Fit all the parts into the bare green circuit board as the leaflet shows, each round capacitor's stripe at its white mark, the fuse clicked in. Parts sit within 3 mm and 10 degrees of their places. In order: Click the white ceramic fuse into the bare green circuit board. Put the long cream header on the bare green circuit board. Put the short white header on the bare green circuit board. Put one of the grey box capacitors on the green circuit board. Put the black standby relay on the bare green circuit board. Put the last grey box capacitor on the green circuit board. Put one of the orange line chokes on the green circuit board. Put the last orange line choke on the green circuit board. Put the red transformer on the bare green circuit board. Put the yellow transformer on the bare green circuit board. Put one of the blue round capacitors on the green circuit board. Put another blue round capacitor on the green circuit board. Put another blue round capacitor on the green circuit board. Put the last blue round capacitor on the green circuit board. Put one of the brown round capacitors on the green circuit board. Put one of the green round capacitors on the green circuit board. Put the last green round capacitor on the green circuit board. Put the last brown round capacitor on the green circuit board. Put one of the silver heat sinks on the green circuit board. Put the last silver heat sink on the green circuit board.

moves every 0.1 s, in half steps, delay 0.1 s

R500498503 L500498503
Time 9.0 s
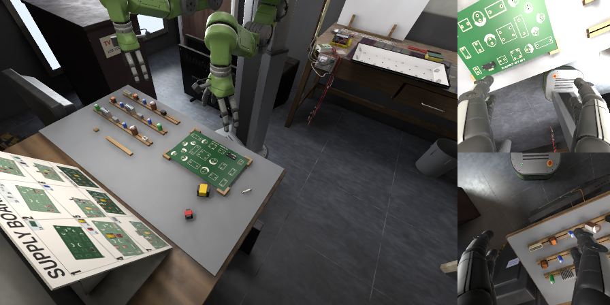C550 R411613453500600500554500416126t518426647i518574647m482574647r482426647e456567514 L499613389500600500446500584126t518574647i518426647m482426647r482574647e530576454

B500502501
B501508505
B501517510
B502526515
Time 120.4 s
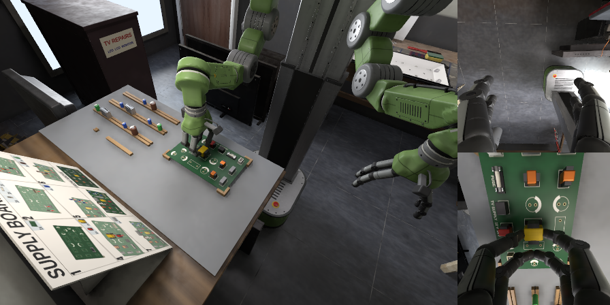C550 R482630364500600500443500418024t519480646i518520646m482505641r482495641e517591429 L610613315500600500418500557126t518574647i518426647m482426647r482574647e613576388

R501504501
hold
hold
hold
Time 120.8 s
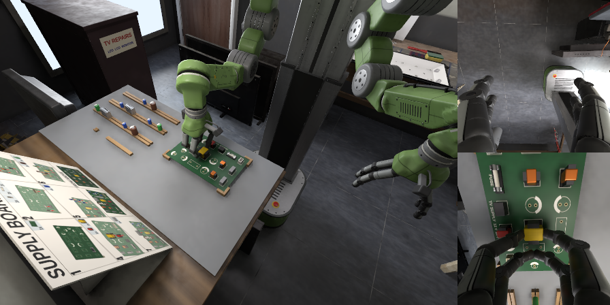C550 R483631364500600500443500418024t519480646i518520646m482505641r482495641e517591429 L610613315500600500418500557126t518574647i518426647m482426647r482574647e613576388

Rt500512496i500483494m500492496r500508496
R500496503t500499500i500499500m500499500r500501500
Ri500501500m500501500r500499500
Rt500499500i500501500m500501500r500499500
Rt500499500i500502500m500502500r500498500
Rt500498500i500502500m500502500r500498500
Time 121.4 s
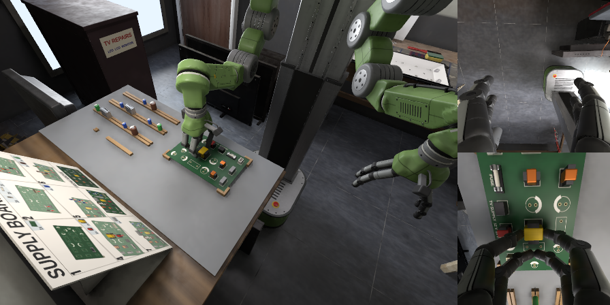C550 R482630364500600500443500418028t518478646i518522647m482507642r482493642e517591429 L610613315500600500418500557126t518574647i518426647m482426647r482574647e613576388

R501492501t500494500i500505500m500512503r500488503
R500482503t500502500i500497500m500511505r500489505
R498470504i500494499m500505503r500495503
R495462507t500512497i500483495m500489497r500511497
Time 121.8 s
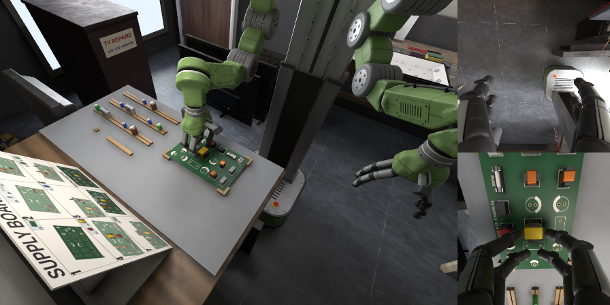C550 R482629364500600500443500418035t518475646i518525647m482516645r482484644e517590429 L610613315500600500418500557126t518574647i518426647m482426647r482574647e613576388

R486468518501502501500t500502500i500497500m500502501r500498501
R474480531501504501500t500504499i500495499m500497499r500503499
R458492549503506503500t500497502i500506503m500508503r500492503
R441496563503506503500i500504501m500505501
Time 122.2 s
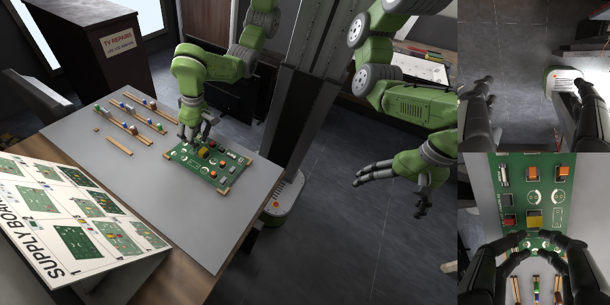C550 R479623367499600500442500418018t518482645i518516645m482514645r482486645e516587430 L610613315500600500418500557126t518574647i518426647m482426647r482574647e613576388

R428498578504508504500t500498501i500504501
R417500588505510506500
R411498596505510506500r500499500
R408498598505510506500
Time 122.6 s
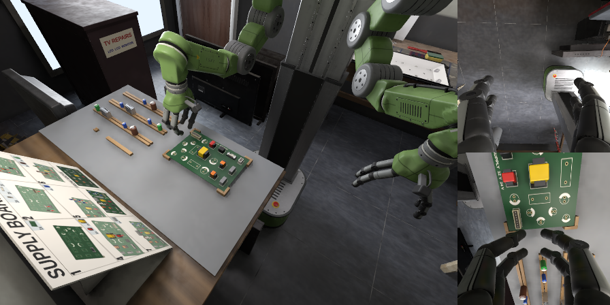C550 R464622383496600502437500422023t519480647i518519646m482519646r482481647e514586436 L610613315500600500418500557126t518574647i518426647m482426647r482574647e613576388

R408498598505512506500
R408498598507512507500
R408498598507510507500
R410498597508510506500
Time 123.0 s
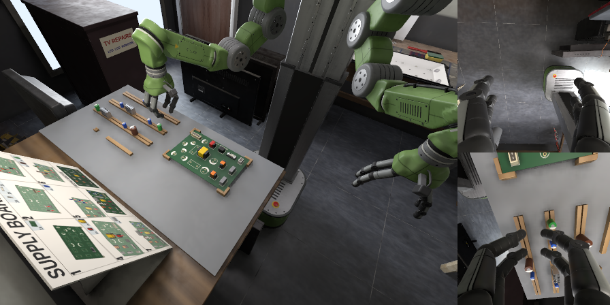C550 R445622403493600506431500427023t519480647i518519646m482519646r482481647e508586441 L610613315500600500418500557126t518574647i518426647m482426647r482574647e613576388

R414498590507510505500
R420498582505510506500
R434498570505508506500
R450500555504506504500
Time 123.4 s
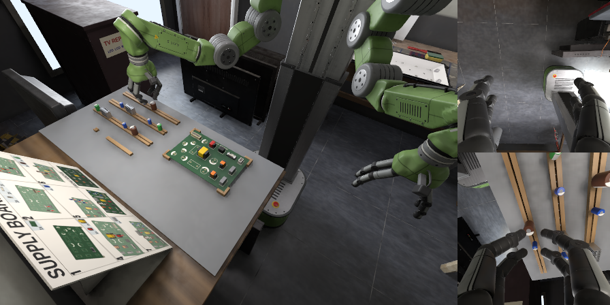C550 R426622423491599511426501433023t519480647i518519646m482519646r482481647e499585444 L610613315500600500418500557126t518574647i518426647m482426647r482574647e613576388

R467504535503504506500
R482510519
R492514509
R500514503
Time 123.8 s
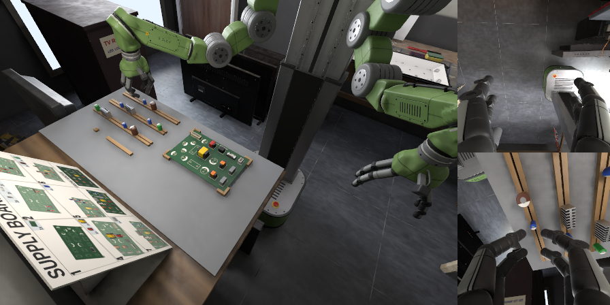C550 R418623431489599513424500435023t519480647i518519646m482519646r482481647e495586445 L609613316500600500418500557126t518574647i518426647m482426647r482574647e613576388

R503510500
R503504500500500500500
hold
R501498501
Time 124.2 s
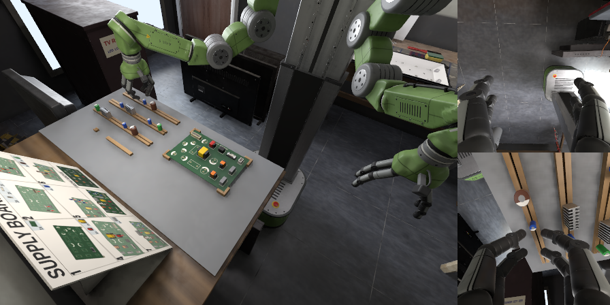C550 R417626431489598513424500435023t519480647i518519646m482519646r482481647e495587445 L610613315500600500418500557126t518574647i518426647m482426647r482574647e613576388

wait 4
R503498500
R504498499
hold
hold
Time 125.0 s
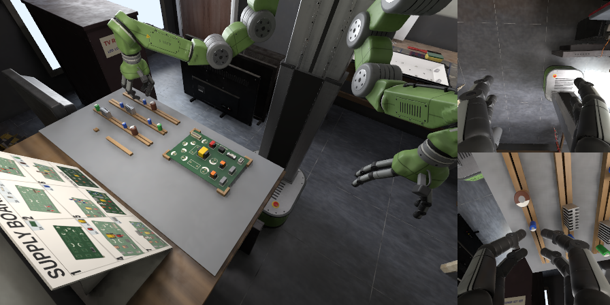C550 R418626431489599513424500435023t519480647i518519646m482519646r482481647e495587445 L609613316500600500418500557126t518574647i518426647m482426647r482574647e613576388

hold
R501508501
R503518500
R503522500
R501522501t500503500i500498500m500498500r500503500
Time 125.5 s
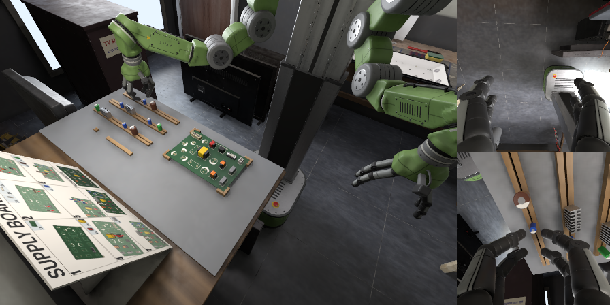C550 R418628431489599513424500435023t519480647i518519646m482519646r482481647e495588445 L610613316500600500418500557126t518574647i518426647m482426647r482574647e613576388

R501516501t500505500i500495500m500496500r500505500
R501508501m500496500r500505500
Rt500505500i500495500m500496500r500505500
Rt500505500i500495500m500496500r500505500
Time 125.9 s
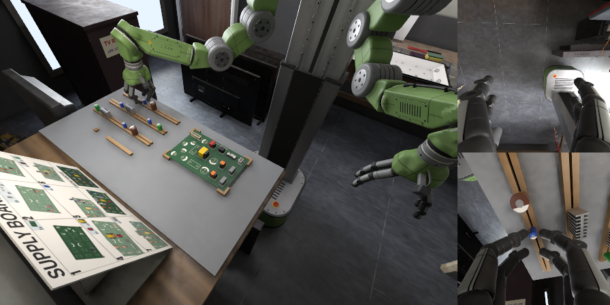C550 R418632431489599513424500435015t519485647i518516647m482516646r482484647e496589446 L609613315500600500418500557126t518574647i518426647m482426647r482574647e613576388

Rt500505500i500495500m500496500r500505500
Rt500500499i500499500m500496500r500506500
Rt500499499i500500499m500495500r500506499
Rr500506499
